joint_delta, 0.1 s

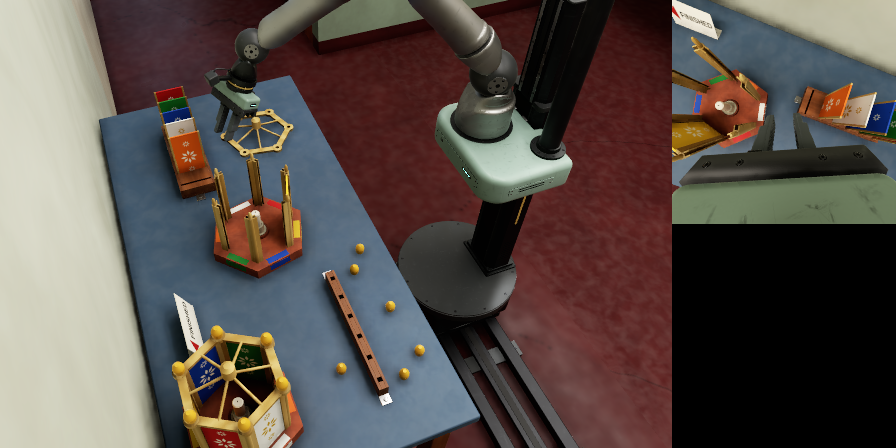R joints 19 36 9 86 12 34 -48, 705 -108 236, 45 10 -89, 42 -90 10, 26. Torso joints 515. Camera 852 1023 1202, -23 -60 -76, -93 36 0

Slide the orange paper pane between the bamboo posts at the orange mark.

R521536480480540421558500
